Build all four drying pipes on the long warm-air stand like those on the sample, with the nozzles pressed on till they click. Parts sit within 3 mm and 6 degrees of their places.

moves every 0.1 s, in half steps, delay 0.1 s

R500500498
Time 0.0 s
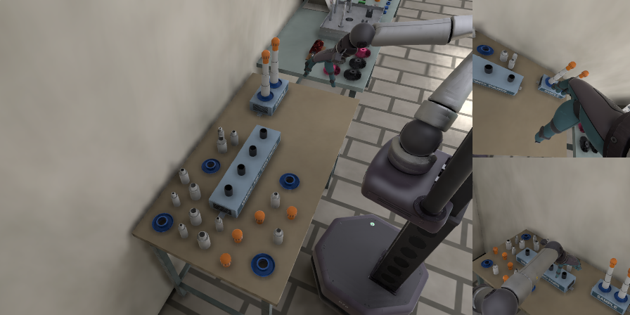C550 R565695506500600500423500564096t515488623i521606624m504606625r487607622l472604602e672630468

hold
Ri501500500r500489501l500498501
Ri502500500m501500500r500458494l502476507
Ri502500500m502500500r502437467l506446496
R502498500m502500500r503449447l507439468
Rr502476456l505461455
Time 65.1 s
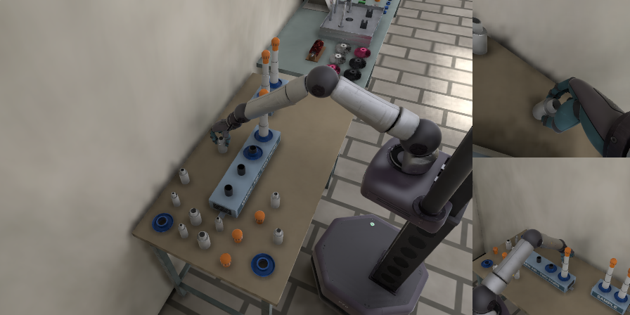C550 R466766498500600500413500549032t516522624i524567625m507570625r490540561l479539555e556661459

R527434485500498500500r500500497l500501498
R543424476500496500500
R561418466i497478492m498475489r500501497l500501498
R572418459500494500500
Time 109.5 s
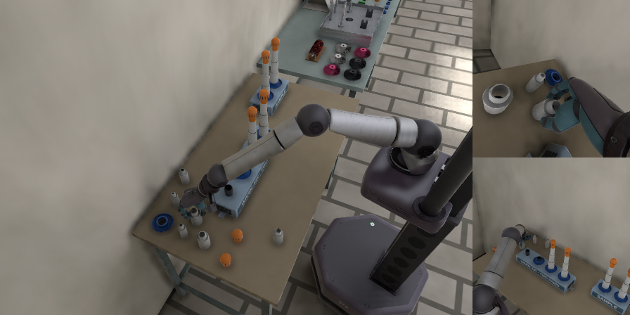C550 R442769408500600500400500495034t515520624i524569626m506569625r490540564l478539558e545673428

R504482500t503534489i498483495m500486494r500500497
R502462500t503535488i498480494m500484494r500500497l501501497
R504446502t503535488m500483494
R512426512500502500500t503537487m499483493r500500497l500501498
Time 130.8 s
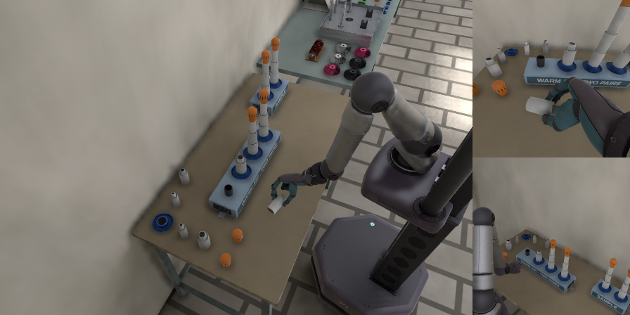C550 R521756417469588464424500565027t515524624i524566626m506567625r490543556l478542551e576626410

R475448525523464483500
R475450525525464485500
R477452523526464487500
R477454523526464487500
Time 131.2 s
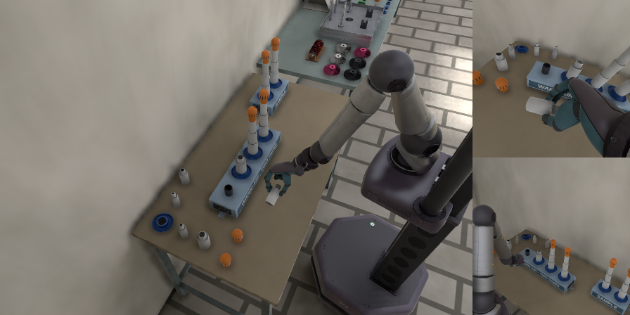C550 R517749420483594471413500550027t515524624i524566626m506567625r490543556l478542551e585619415

R475456523526464489500t505532488
R477458523526464489500
R477462521528464491500
R479462521528464493500
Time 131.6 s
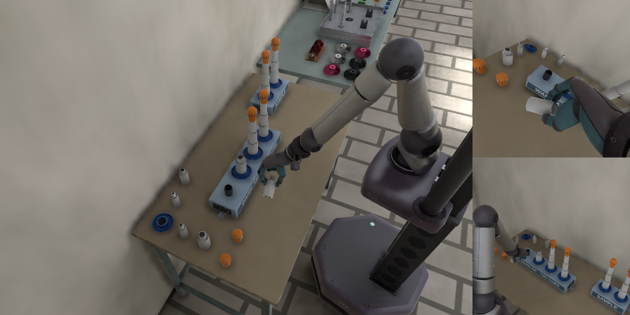C550 R513741425496599486404501528027t516524624i524566626m506567625r490543556l478542551e590616421

R479464521528464495500
R479464521528464497500
R479466523528466499500
R479466521528466499500
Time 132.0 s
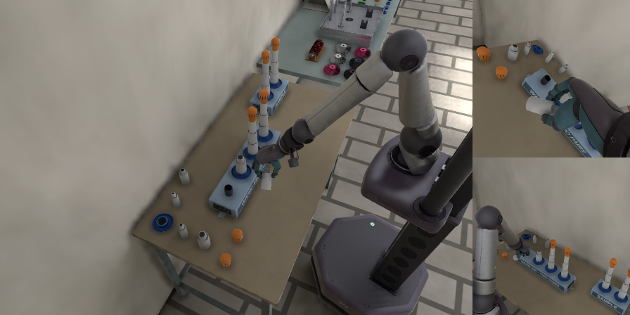C550 R509735429500600502400500507027t516524624i524566626m506567625r490543556l478542551e592615426

R479468521528464501500
R481468521528464503500
R481470521528464505500
R483472521528464505500
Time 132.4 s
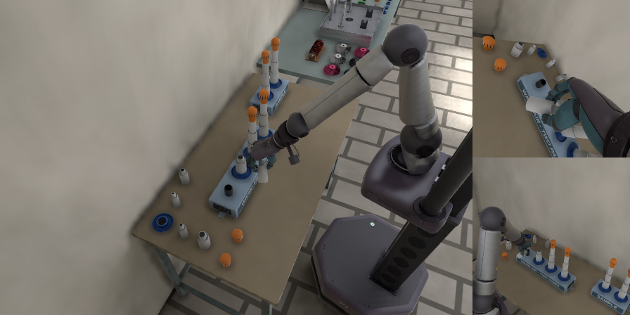C550 R505731433498599517401500488027t516524624i524566626m506567625r490543556l478542551e594614430

R483474521528464507500
R483476523528464509500
R485476523526466509500
R485476523526466511500
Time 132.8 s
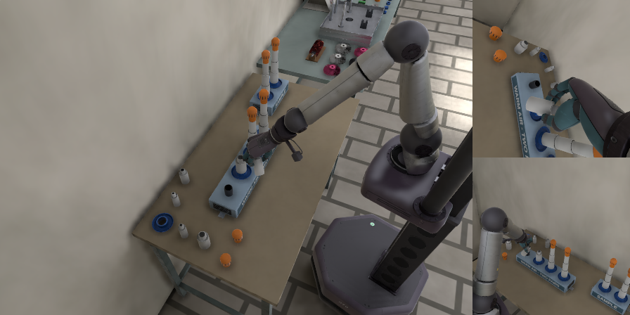C550 R502726437489594532405500468027t516524624i524566626m506567625r490543556l478542551e595614432

R485478523525464513500
R485480523525464513500
R485482523525464515500
R485484525525464515500
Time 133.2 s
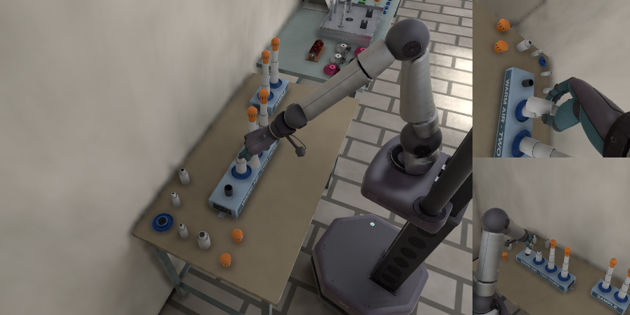C550 R498723442475587542414500449027t516524624i524566626m506567625r490543556l478542551e596614435

R485486525523464517500
R487488527521464519500e492502496
R487490527521464521500e486504495
R487494525519464521500e482508499
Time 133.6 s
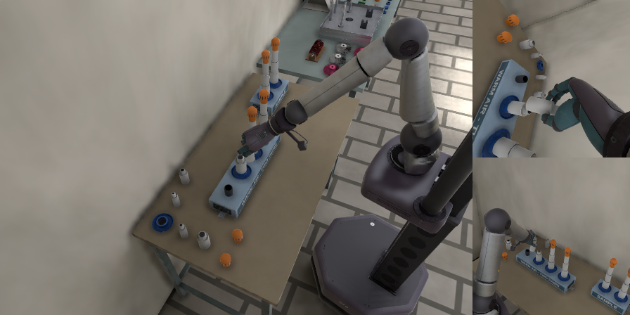C550 R494720447455577546429500430027t516524624i524566626m506567625r490543556l478542551e595614435

R485500525519466521500
R485506527517466523500
R485514527515468523500t503531489i498482494
R489524524513470522500
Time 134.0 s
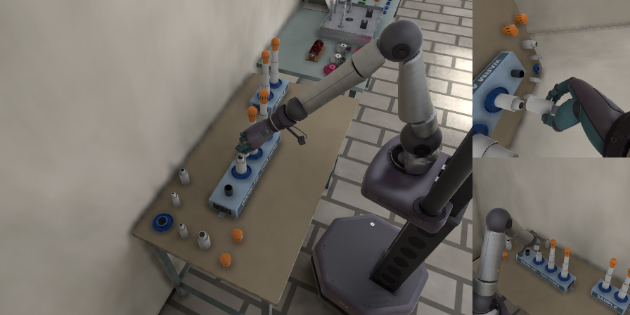C550 R491720450439567543443500418027t516524624i524566626m506567625r490543556l478542551e590617437

R493532518509478516500
R496536512506486510500
R500528506
hold
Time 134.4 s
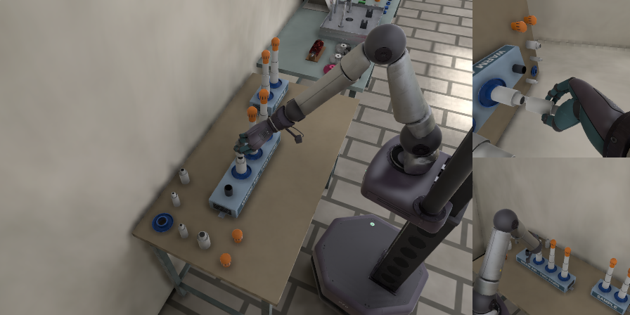C550 R488726453428558538454500411027t516524624i525566626m506567625r490543556l478542551e584621440

R502504500
hold
hold
hold
hold
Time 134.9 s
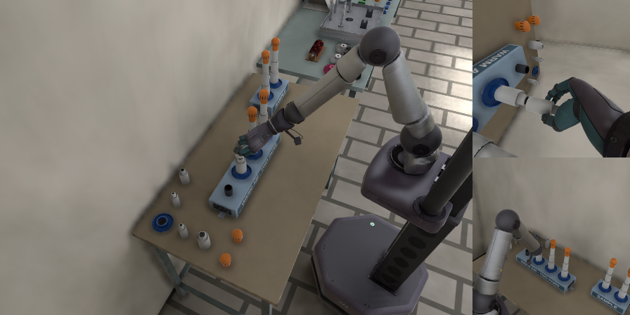C550 R488727453428558538454500411027t516524624i525566626m506567625r490543556l478542551e583621440

R504500500496498496500
R502504498492500492500
R502508498
R502510498496500496500
R504512500
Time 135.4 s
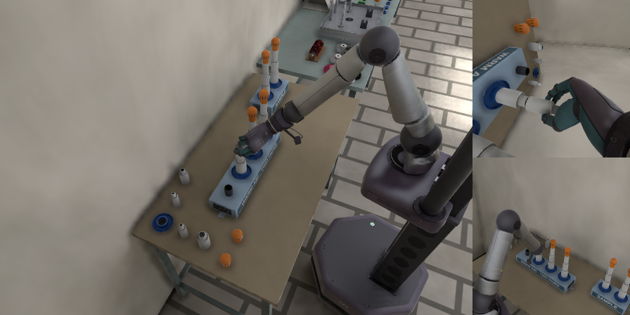C550 R488728452430562536454499411027t516524624i525566626m506567625r490543556l478542551e583622441

R504512500
R504512500
R504512500
R502512500
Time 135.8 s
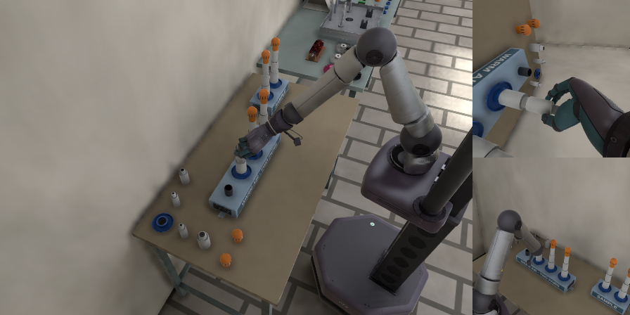C550 R488730452430562535454499411027t516524624i525566626m506567625r490543556l478542551e581623442

R502512500
R502512500
R504512500
hold
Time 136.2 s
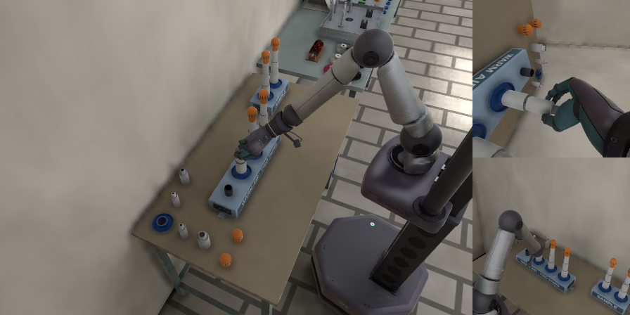C550 R488733452430562535454499411027t516524624i525566626m506567625r490543556l478542551e579624442

hold
hold
Rt502520495i498489497m500491497
Rt500503500i500498500m500498500
Rt500498500i500502500m500502500
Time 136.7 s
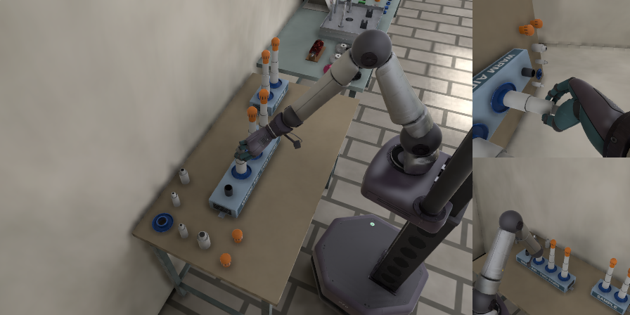C550 R488733452430562535454498411028t515524625i525566626m507567625r490543556l478542551e579624442

Rt500497500i500504500m500504500
R502498502t501494499i500509499m500508499r500499501l500499501
Rt501490499i499513499m500512499r500499502
Rt500493500i499509500m500508500r500498506l501498505
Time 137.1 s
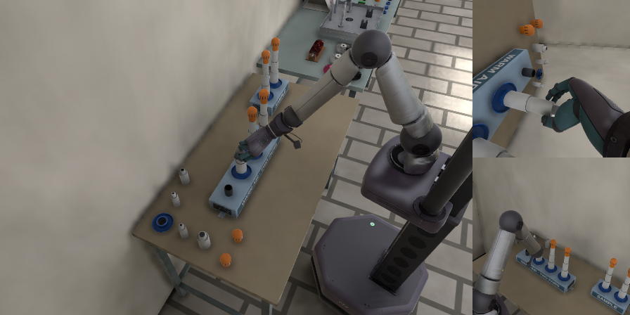C550 R488733452430562535454499411044t516517624i525575625m507575625r490542556l478541551e579625442

Rt499498500i499504500r500499504l501499504
Rr500499507l501499506
Ri500499500r500499505
Rr500499504l500499504
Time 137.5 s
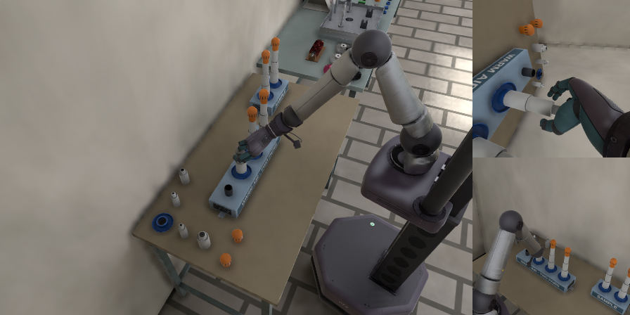C550 R488733453430562535454499411050t515514624i524579625m507579625r490541564l479540558e579624442

R502494500
R502486500r500500501
R502474500
R504462500
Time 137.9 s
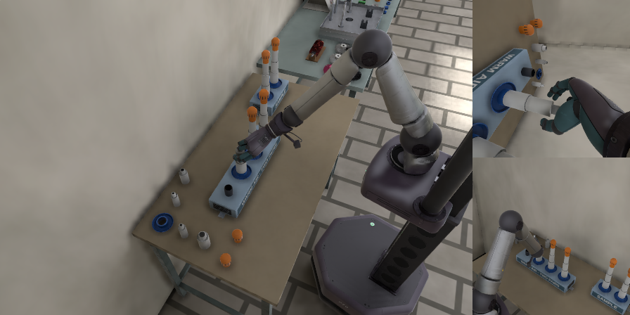C550 R488732452430562535454499411050t515514624i524579626m507579625r490540566l478539560e580624442

R504450500
R504444500
R502452502
R502464502
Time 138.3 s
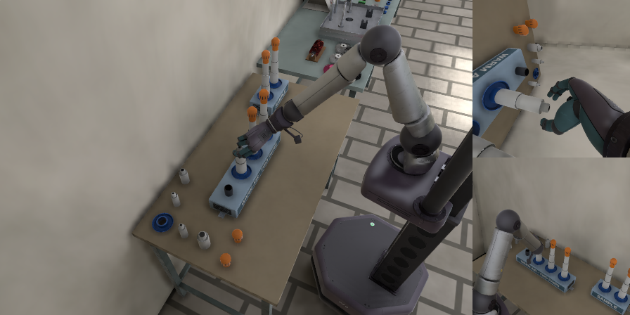C550 R488723452430562535454499411050t515514624i524579626m507579625r490540566l478539560e586620441

R502480502
hold
hold
hold
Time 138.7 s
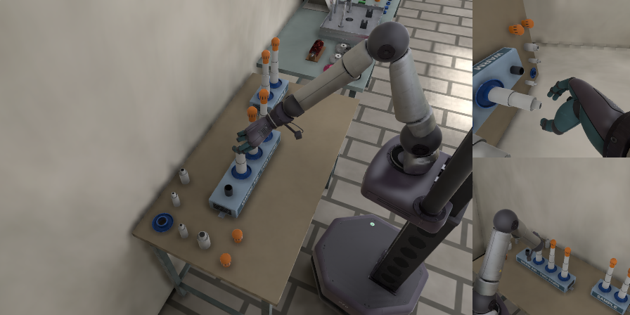C550 R488721453430562535454499411050t515514624i524579626m507579625r490540566l478539560e588619440

B502502500
B508509500
B519521500
B529533500
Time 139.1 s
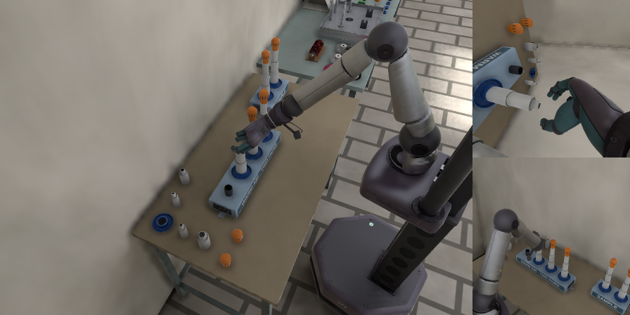C550 R485720452430562535454498411050t515514624i524579626m507579625r490540566l478539560e583619440

B536541500
B537543500
B534539501
B527531501
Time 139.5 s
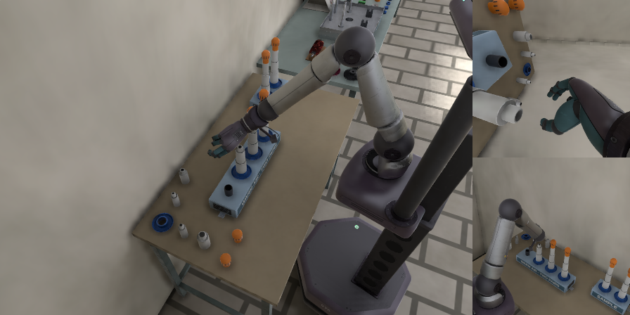C550 R461722448430562535454499411050t515514624i524579626m507579625r490540566l478539560e561619436

B518520500
hold
hold
R506496500
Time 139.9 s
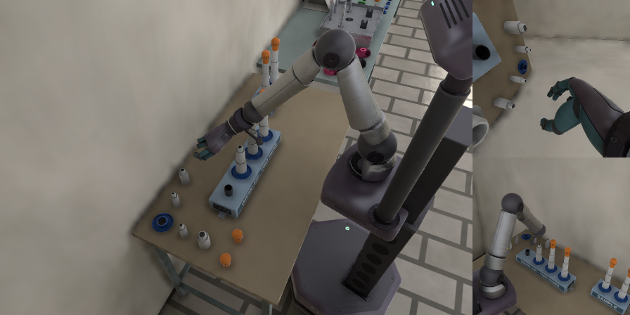C550 R456721448430562535454498411050t515514624i524579626m507579625r490540566l478539560e554618435

hold
hold
hold
hold
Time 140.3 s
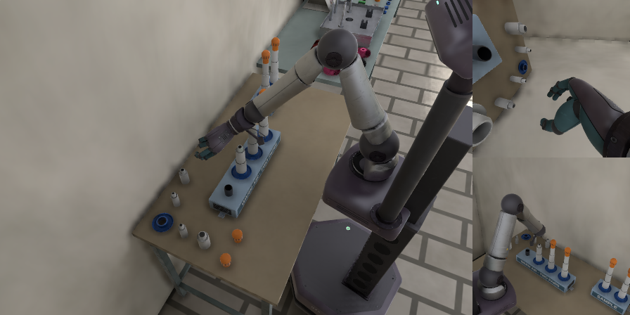C550 R455721447430562535454499411050t515514624i524579626m507579625r490540566l478539560e554619435

hold
R502500496500502498500i500501500
R500504490498506496500
R495510480496512492500
R493514472494518490500
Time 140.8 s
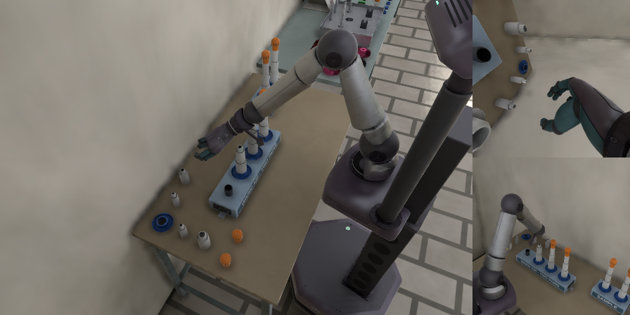C550 R455722446432564537451499413050t515514624i524579626m507579625r490540566l478539560e554619434

R487520464491522486500
R484524461487528482500
R478530457485532481500
R476532455483536479500
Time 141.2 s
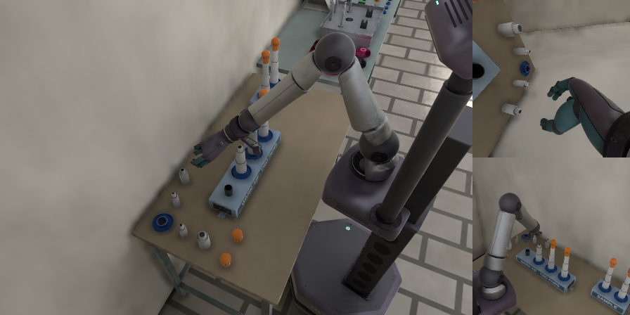C550 R452727439447574542437499423050t515514624i524580626m507579625r490540566l478539560e551620431

R474534457481536479500
R470532459481536479500
R469534465479536481500
R467534469477536483500
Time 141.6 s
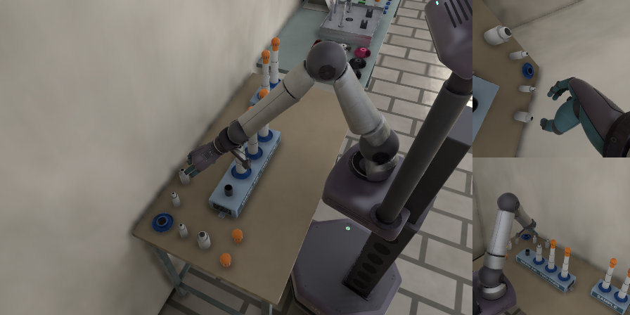C550 R447734432466584542421499438050t515514624i524580626m507579625r490540566l478539560e545623427

R465536471477538485500
R463534475475538485500
R461534481475538487500
R459534486473536487500
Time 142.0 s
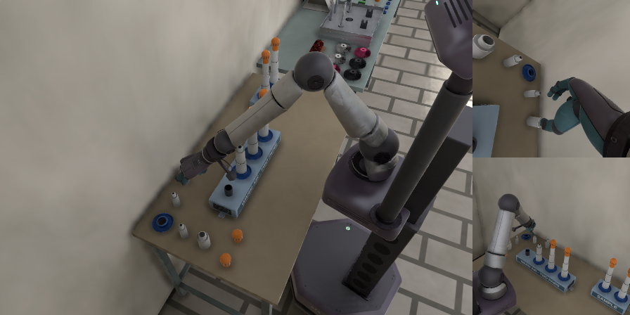C550 R441741428483592535409499458050t515514624i524580626m507579625r490540566l478539560e538629426

R458536492474536489500
R456536494474536491500
R454536498474538493500
R452534500474538495500
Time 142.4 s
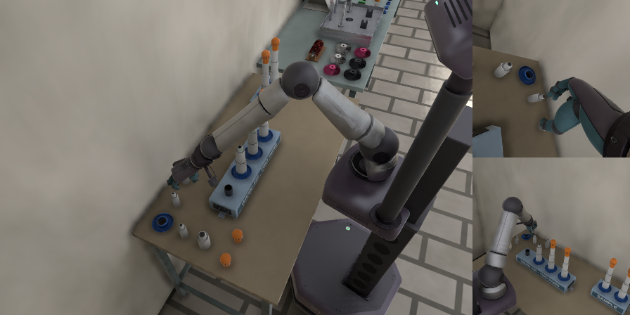C550 R433747427495597522402500478050t515514624i524580626m507579625r490540566l478539560e530637427

R450534504472538497500
R450534508472536497500
R454532512474534499500
R458528512478528499500
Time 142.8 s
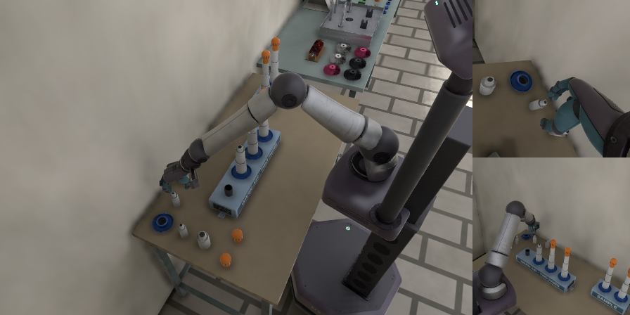C550 R426753427500600509400500497050t515514624i524580626m507579625r490540566l478539560e523646429

R468522511484522501500
R478514509488516500500
R488506506
hold
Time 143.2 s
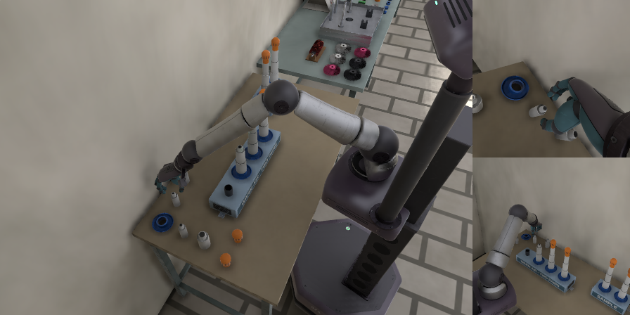C550 R421756428501600500400501508050t515514624i524580626m507579625r490540566l478539560e520652430

hold
R504498500500500502500
hold
hold
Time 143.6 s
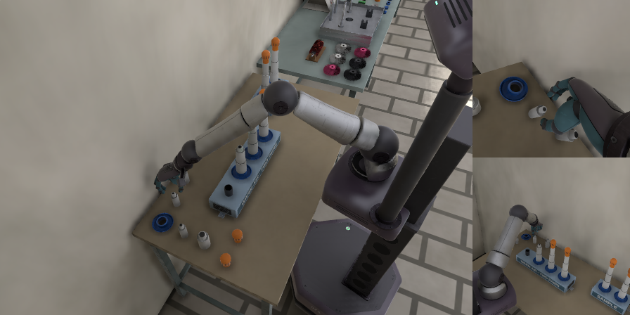C550 R421756428500600500400500508050t515514624i524580626m507579625r490540566l478539560e520652430

hold
R502498500
hold
R502510500t500505500i500495500m500495500
R502530500
R504550500t500505500i500495500m500495500
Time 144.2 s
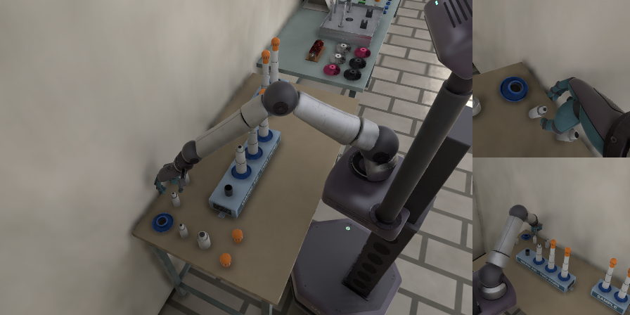C550 R421759428500600500400500508042t515518624i524575626m507575625r490540566l478539560e519653430

R504562500t500504500i500494500m500495500
R504558500t500503500i500494500m500495500
R504544500t500503500i500494500m500495500
R502526500t500504500i500494500m500495500
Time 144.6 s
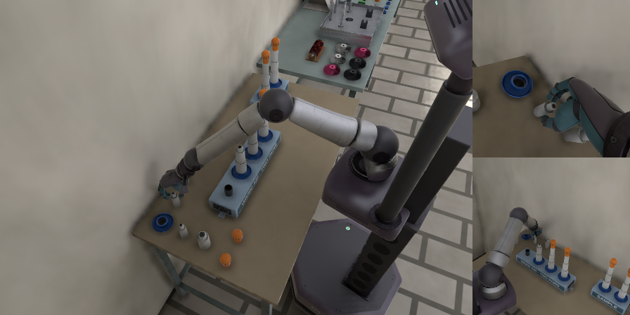C550 R421769428500600500400500508032t515522624i524568626m507569625r490540566l478539560e516659429

Ri500494500m500495500
Rt500504500i500494500m500495500
Rt500504500i500494500m500495500
Rt500504500i500494500m500495500
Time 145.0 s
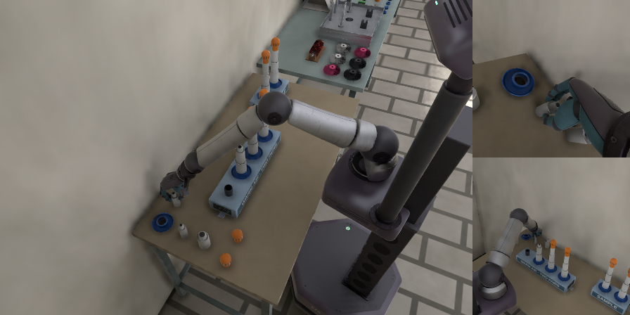C550 R421770428500600500400500508023t515525624i524562626m507564626r490540566l478539560e516660429

Rt500499500i500499499m500497500
Rt501512497i499494498m499495498r500500499l501500499
Rt502524492i498489495m499491495r500500497l501500497
R502496502t504533488i497485494m499487493
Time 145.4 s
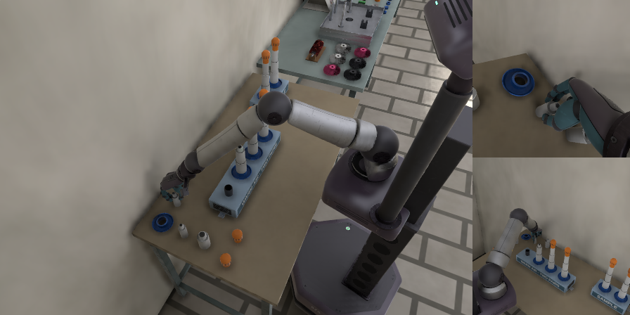C550 R421770428500600500400500508019t515527624i524561625m506562625r490540564l479539558e516660429

R502488502i497485494r500500497l501500497
R504472502t503530489i497484494m499486494r500500497l501501497
R510454502
R520434507500502500500r500500497l500500498
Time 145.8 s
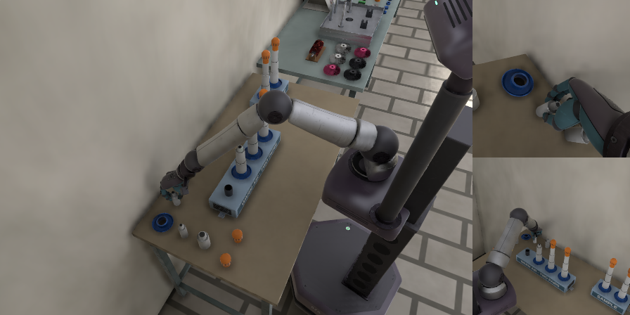C550 R421765428500600500400500508018t515528624i525560625m505561625r490540561l479540555e517658429

R539418513500504500500r500500497l500500498
R557406522500506500500
R573400527500508500500
R583398533500510500500r500501498l500501498
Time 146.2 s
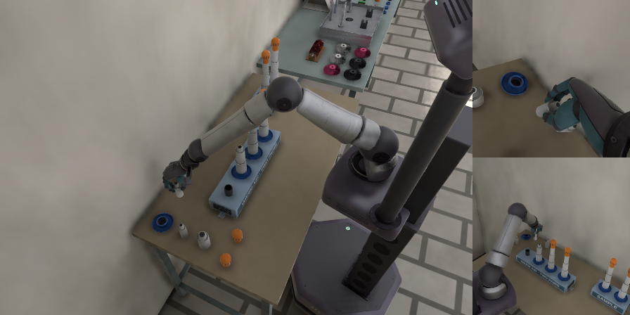C550 R429752431500600500401500511018t515528624i525560625m505561625r490540558l479540553e525644430

R591402532500510500500
R595406534500510498500
R599410536500510498500r499501499l500501499
R602412538500510498500
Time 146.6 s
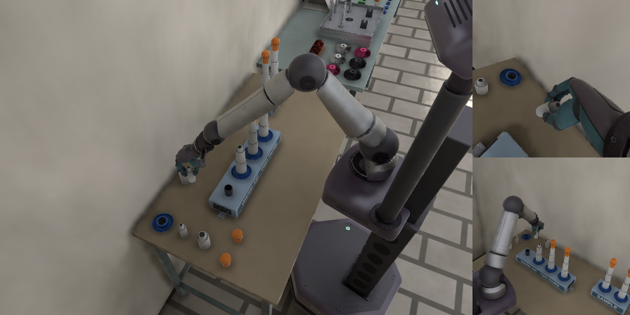C550 R444736437499600500402499518018t515527624i525560625m505561625r490541557l479541551e540627430

R604414538500510498500
R606418540500512498500i496484494m501487494r500502499
R608420540500512498500
R612426540500512500500
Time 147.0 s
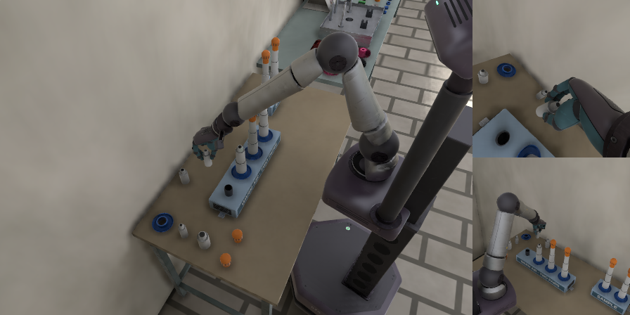C550 R464720445500600500403500525019t515527624i524561625m507562625r490543556l478542551e558616430

R614430542500512500500
R610442542500512500500
R602456538500510498500
R583480531500508498500
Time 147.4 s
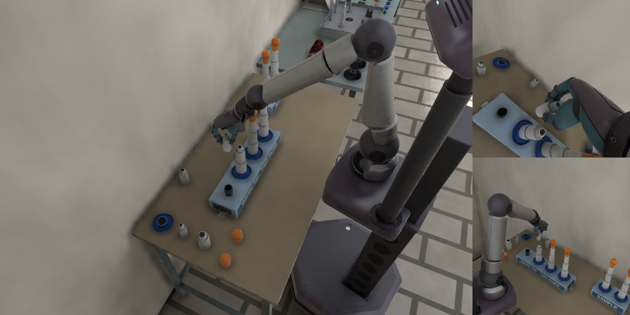C550 R482711451499600500405499531019t515527624i524561625m507562625r490543555l478542550e577609428

R557502520
R533514513
R514512505
hold
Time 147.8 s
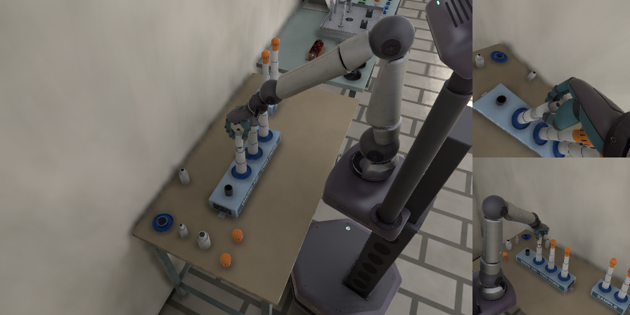C550 R487713454500600500405500533019t515527624i524561625m507562625r490543555l478542550e582608427

R504500500
R504498500500502500500
hold
hold
hold
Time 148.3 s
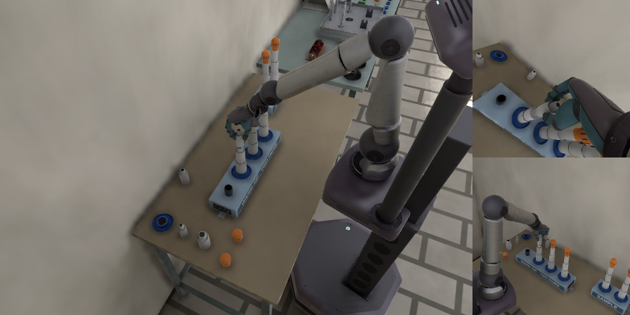C550 R487713453500600500406500533019t515527624i524561625m507562625r490543555l478542550e582608427

hold
R502502500
R500506500
R500510500498500502500
R500512500
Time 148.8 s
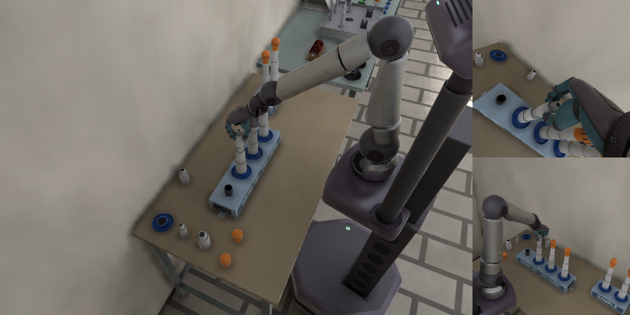C550 R487714453500600500406500533019t515527624i524561625m507562625r490543555l478542550e581608428

R502512500
R504512500
R504512500
R502512500
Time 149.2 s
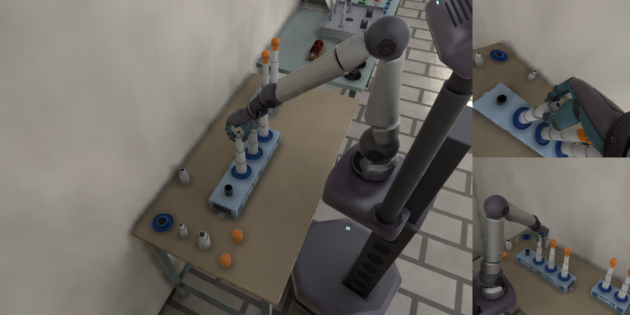C550 R487716453499600499406499533019t515527624i524561625m507562625r490543555l478542550e580608428

R502512500
R502512500
R502512500
R502512500
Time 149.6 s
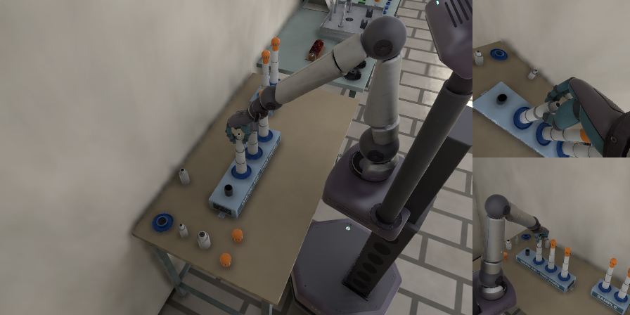C550 R487718453499600499406499534019t515527624i524561625m507562625r490543555l478542550e578609429

R502512500
hold
hold
hold
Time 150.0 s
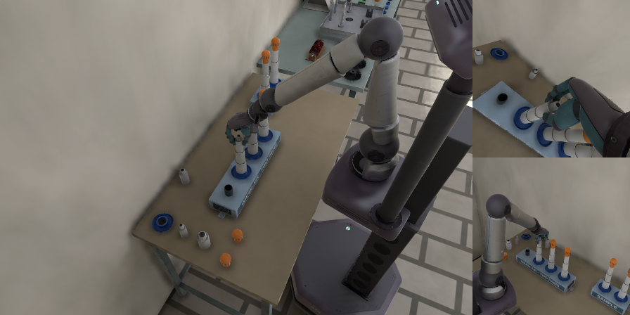C550 R487720453499600500406499533019t515527624i524561625m507562625r490543555l478542550e577609429

Rt501522493i498489496m499490496
R504496502t500507499i499497499m500497499
R504492502t500499500i500501500m500501500
R502484500t500497500i500503500m500503500
R498472494500498500500t500496500i500506500m500506500
R491462482500494500500t500483499i501521499m500520499r500499502l500499501
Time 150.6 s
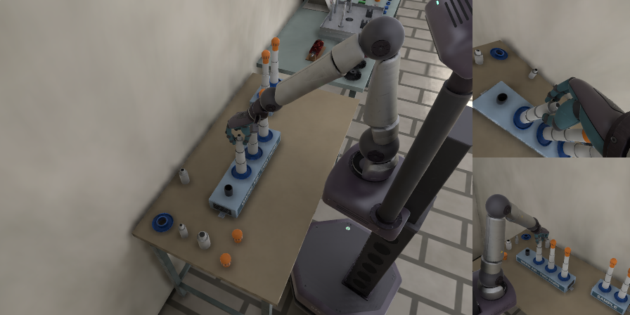C550 R487718453499600499406500533026t515524624i524564625m506565625r490543555l478542550e578609429

R476470457500488500500t500483500i500522500m500521500r500498506l500498505
R461490429500482500500t500488500i499515500m500514500r500496506l500499504
R452520402500476500500t500497500i499505500r500499506l501499506
R452544388500472500500r500500504
